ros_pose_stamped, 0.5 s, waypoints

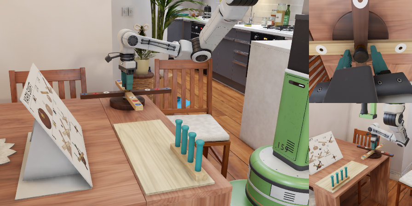R 656 -368 95, 0 0 -100, -11 99 0, 46. Base. Camera 1037 975 485, -34 -88 -32, -93 36 2
pose: {position: {x: 0.6559, y: -0.3681, z: 0.0950}, orientation: {x: -0.057, y: 0.998, z: 0.000, w: 0.001}}
gripper: {position: 0.0464}
base: {forward: 0.0000, left: 0.0000, turn_left: 0.000}

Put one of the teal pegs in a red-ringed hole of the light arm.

pose: {position: {x: 0.6560, y: -0.3669, z: 0.1016}, orientation: {x: -0.454, y: 0.891, z: -0.001, w: 0.000}}
base: {forward: 0.0001, left: -0.0001, turn_left: 0.000}
